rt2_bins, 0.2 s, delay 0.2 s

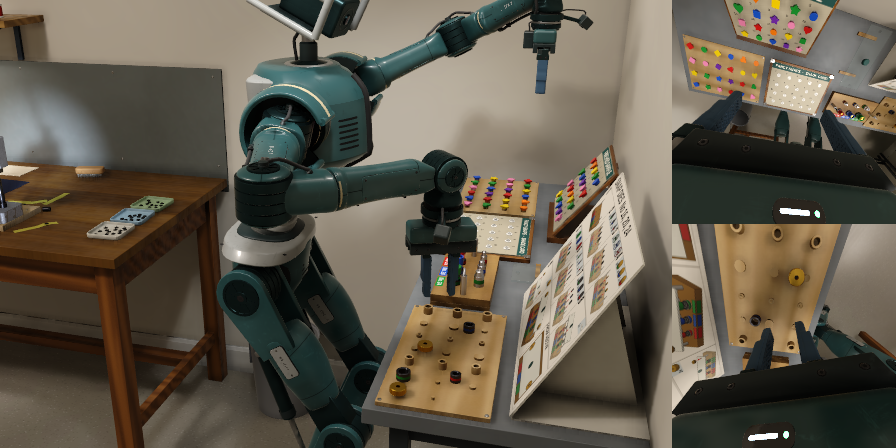R 361 -350 90, 0 1 -100, -93 -36 0, 32. L 501 226 343, 0 0 -100, 0 -100 0, 110. Base. Camera 500 -1527 655, -25 90 -36, 97 26 -1

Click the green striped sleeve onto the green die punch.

0 121 94 120 128 128 128 182 128 128 128 128 128 128 0 128 128 128
